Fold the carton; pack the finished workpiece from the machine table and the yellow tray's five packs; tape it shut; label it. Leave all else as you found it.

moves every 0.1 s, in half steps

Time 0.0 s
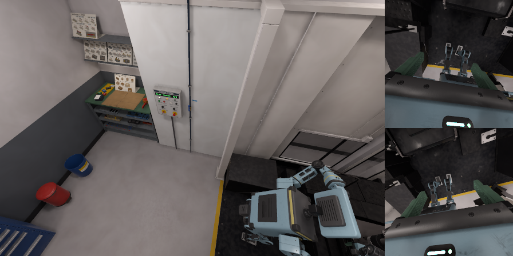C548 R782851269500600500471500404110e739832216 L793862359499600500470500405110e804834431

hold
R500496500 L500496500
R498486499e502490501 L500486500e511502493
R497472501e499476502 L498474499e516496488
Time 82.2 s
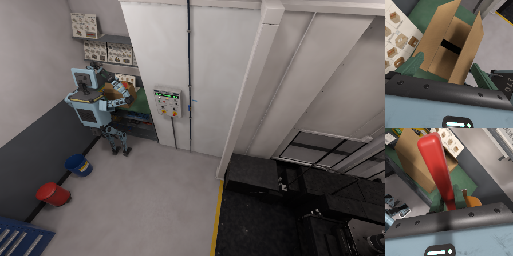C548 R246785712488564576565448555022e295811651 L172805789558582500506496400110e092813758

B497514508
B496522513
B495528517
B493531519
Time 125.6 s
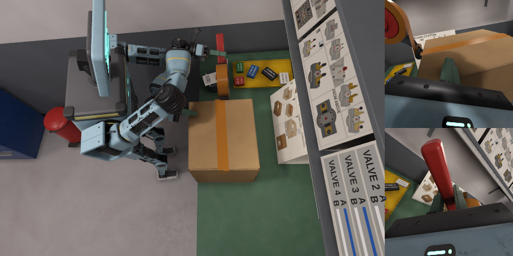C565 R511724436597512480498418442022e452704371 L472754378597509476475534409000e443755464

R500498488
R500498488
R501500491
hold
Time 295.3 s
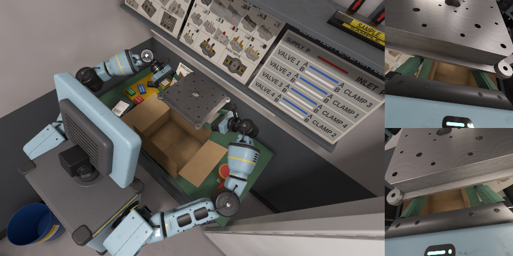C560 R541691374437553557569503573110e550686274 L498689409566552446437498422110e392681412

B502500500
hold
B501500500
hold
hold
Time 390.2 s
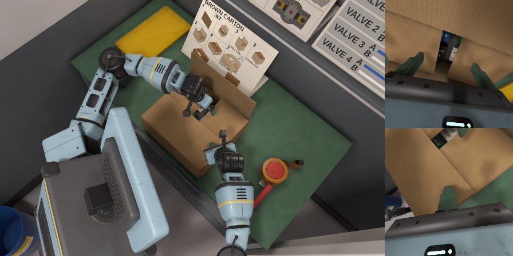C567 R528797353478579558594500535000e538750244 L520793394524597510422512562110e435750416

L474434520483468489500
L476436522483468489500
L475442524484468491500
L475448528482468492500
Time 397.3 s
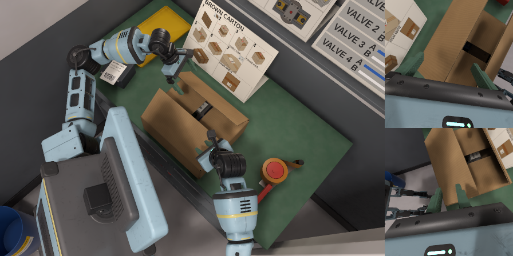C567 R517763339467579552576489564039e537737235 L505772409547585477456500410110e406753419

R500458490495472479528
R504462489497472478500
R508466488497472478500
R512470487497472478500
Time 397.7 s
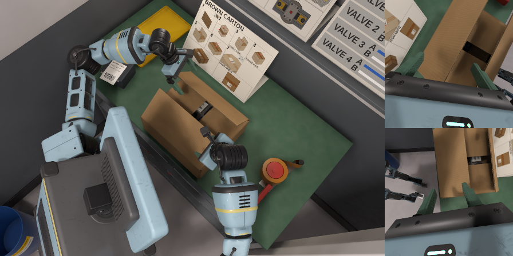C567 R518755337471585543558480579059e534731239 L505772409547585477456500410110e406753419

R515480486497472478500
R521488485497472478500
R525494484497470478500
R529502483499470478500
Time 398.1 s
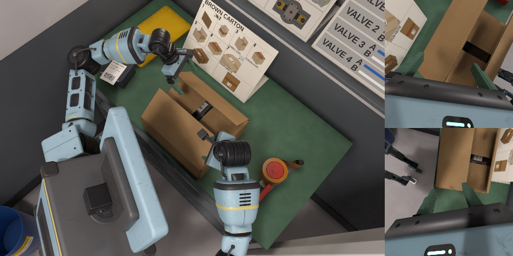C567 R522752334476590536538474589059e532728241 L505772409547585477456500410110e406753419

R535510482499472478500
R540516479499472478500
R544524478499472478500
R547530480499472478500
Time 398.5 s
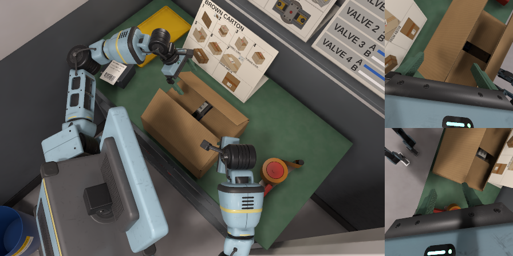C567 R532756329485594531510470595059e533729240 L505772409547585477456500410110e406753419

R551538479499472478500
R555542478499470478500
R558548477499470478500
R560552477499472478500
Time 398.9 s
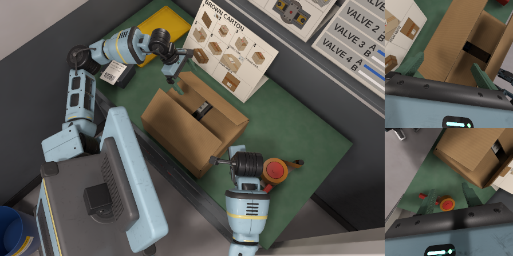C567 R542765325493595529487470595059e535734236 L505772409547585477456500410110e406753419

R562558474497472478500
R566560473497472478500
R566564475497472478500
R568566475497472478500
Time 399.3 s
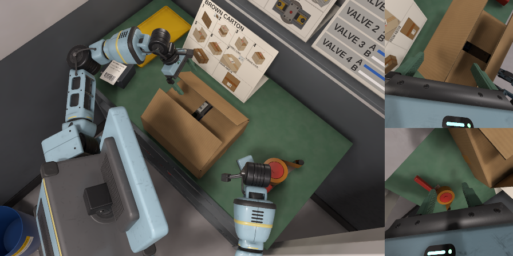C567 R558780319504596526459477588059e539741231 L505772409547585477456500410110e406753419

R568568475497472476500
R570570475497474476500
R570570475495474477500
R572572474495472477500
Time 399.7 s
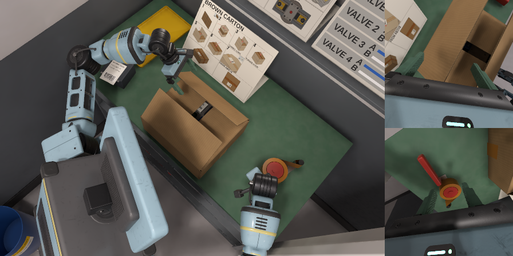C567 R571793314514596525441487580059e541748227 L505772409547585477456500410110e406753419

R572574474493472477500
R568568475493476479500
R542542485497484486500
hold
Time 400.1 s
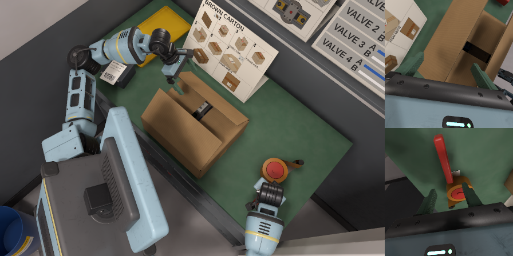C567 R584807309523594525427500568059e542755225 L505772409547585477456500410110e406753419

hold
hold
hold
R502500500
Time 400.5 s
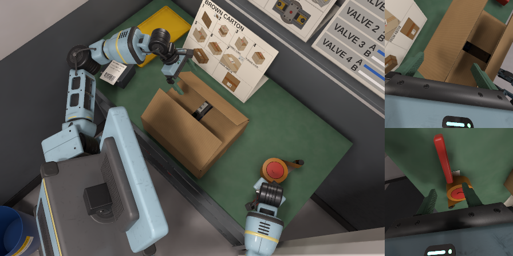C567 R584806309523594525427500568059e542755224 L505772409547585477456500410110e406753419

R502510502
R506528507
R508542510
R510546510e502516518
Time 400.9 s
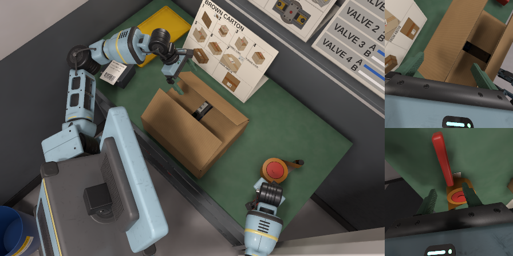C567 R586812310523594525427500568059e542758226 L505772409547585477456500410110e406753419

R508546510
R508544510
R508540510
R508542508
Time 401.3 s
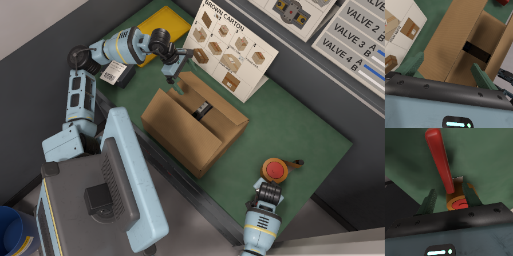C567 R588822313523594525427500568059e542762230 L505772409547585477456500410110e407753420

R508540507
R508536507
R506532507
R505530505
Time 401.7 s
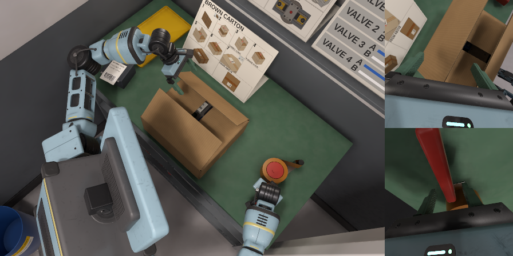C567 R589829314523594525427500568059e541767233 L505772409547585477456500410110e407753420

R503524503
hold
hold
R500498500500498500460
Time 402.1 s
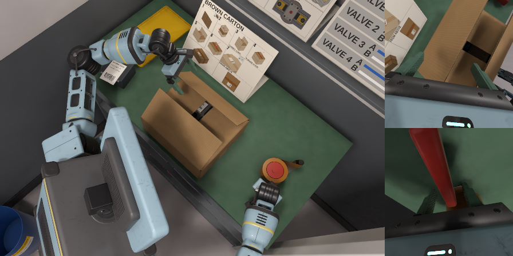C567 R589832314523594525427500568059e541768233 L505772409547585477456500410110e407753420

R500500500500500500460
R500500500500500500460
R500500500500500500460
hold
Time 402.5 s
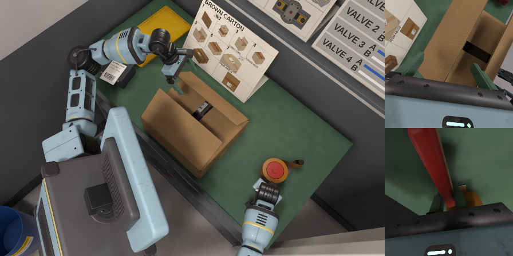C567 R589832314523594525426500568022e541768233 L505772409547585477456500410110e407753420

hold
R500500500
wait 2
R500468500
R500436500
R500414502
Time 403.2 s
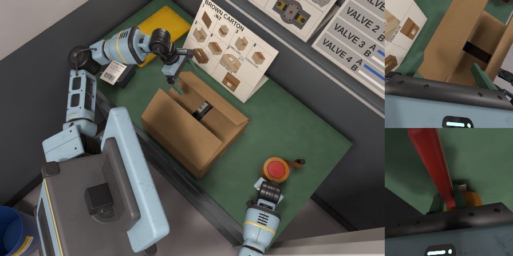C567 R589829314523594524427500568022e541765233 L505772409547585477456500410110e407753420

R498416500
R500416500
R500424502
R500454500
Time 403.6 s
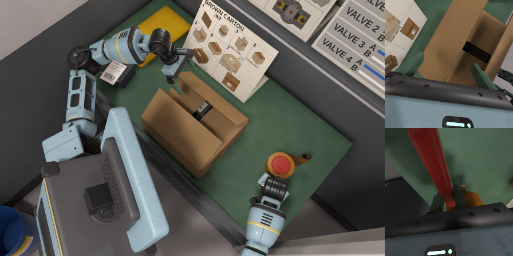C567 R589811314523594524427500568022e541757233 L505772409547585477456500410110e407753420

hold
hold
R500498502
R498494500504500499500 L502498498498502498500
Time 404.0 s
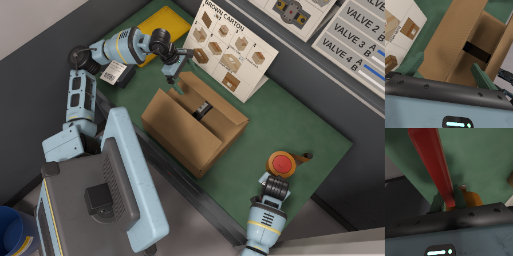C567 R589807314523594524427500568022e541756233 L505772409547585476455500410110e407753420

R490486492509500502500 L507484484493506487500
R484478481513502505500 L516468470486510474500
R480472474516502509500 L519460463485512468500
R476470475516502509500 L519458463485512468500
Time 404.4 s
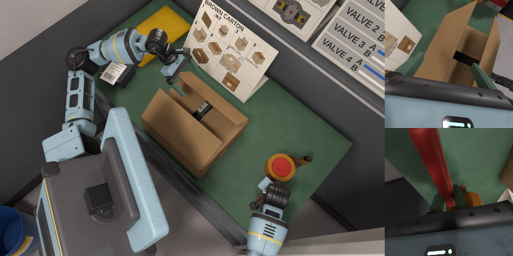C567 R586803310518593532428490568022e542756225 L509766403560572465449500414110e404754419

R476470476516502509500 L519456465483512469500
R475470479516502509500 L519456467483512467500
R475468477516502507500e497492449 L518454469485510467500
R475466477518502506500 L514452472485508467500
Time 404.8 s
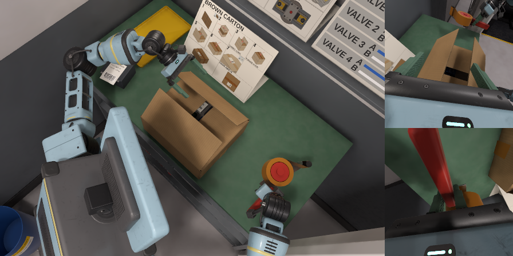C567 R580797305513590542430479568022e542755214 L513755396571551452443503418110e402756419

R473462477518502506500 L513450475485506467500
R472466475516502507500 L513448477485504467500
R473462477515502505500 L513444483486502464500
R473462477515502505500 L512444487486500464500
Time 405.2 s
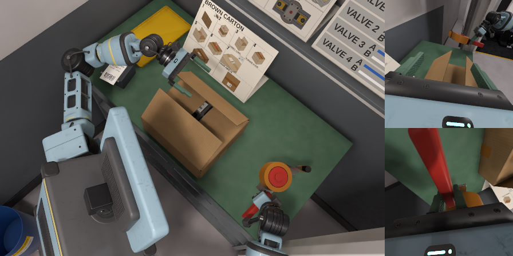C567 R574789300510585552432468566022e540755203 L516744391580526446442509419110e399757419

R471462480515500505500 L508442492485496467500
R471460480515500505500 L507440496485492467500
R471462480513502505500 L507440503485490467500
R469460480513502505500 L504440507485488468500
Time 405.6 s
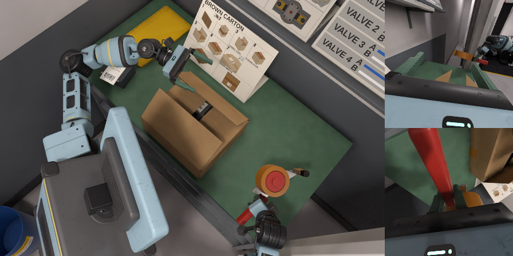C567 R568781296507580559435458563022e538755194 L517731391586499450450513414110e397759419

R469460482513500503500 L503444516485486470500
R469460482513500503500 L502446520485482470500
R469460482511500504500 L499450525486478472500
R469460482511502504500 L498454529485476477500
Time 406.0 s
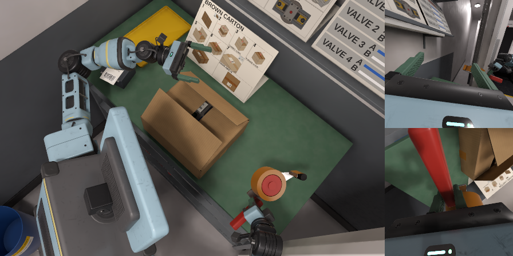C567 R561773292504575566437451560022e535754187 L518720396590476464466512407110e396760419

R469460482511502504500 L497458535484474481500
R469460482511500504500 L496466540484472485500
R469460482511500502500e484488473 L495474544485468489500
R469460482509502502500 L494480546486468493500
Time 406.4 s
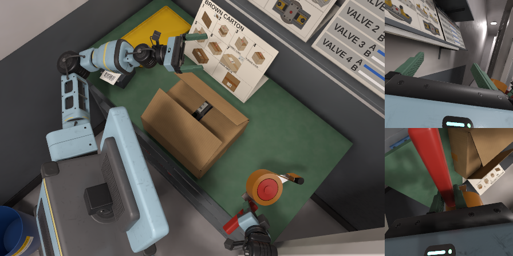C567 R555765288503571571439446557022e532753181 L517713405593464488488503401110e394761418

R468460484509502502500 L492486547485468499500
R468460484509500504500 L492498547485468505500
R470458484511500502500 L489510545486468511500
R469458482511502502500 L489522541487470517500
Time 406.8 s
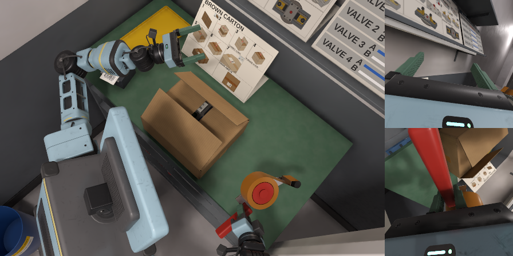C567 R548756284502567575441441554022e529751176 L515714415594469514512493401110e392759418

R468460482509502502500 L487530536491474523500
R468460484509500502500 L486536530491480526500
R468460484509500502500 L487542523490484531500
R469460482509502504500 L485546516493488534500
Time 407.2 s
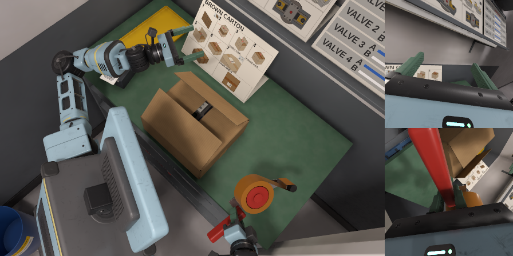C567 R542749281501563578443437552022e526750172 L513721421595488528527490404110e390759417

R469462482509502504500 L483548506495494536500
R471460480509500502500 L480550500495498536500
R471464480509500502500 L478550494497502535500
R475466477509502504500 L476548491498506537500
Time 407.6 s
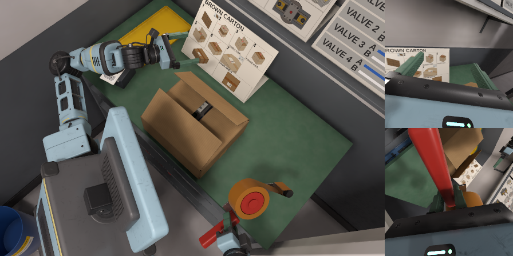C567 R535741276500558581446432549022e523749168 L508733421594517529530497405110e388758417

R480474474509502504500 L474546483500510537500
R487480470509502504500 L473544479499514535500
R496490470511502504500 L470544476499518533500
R503498469511502504500 L468540476501520533500
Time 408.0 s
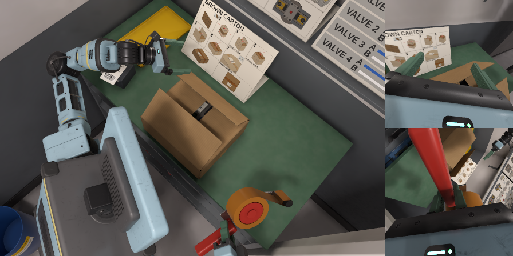C567 R533737270499553585449427545022e518750162 L502743416589541519519504402110e386758416

R510510471509502504500 L466538475503520532500
R518516471507502505500 L465536473502522530500
R525524474507502503500 L463532471502524528500
R528528478505502503500 L461530472502524528500
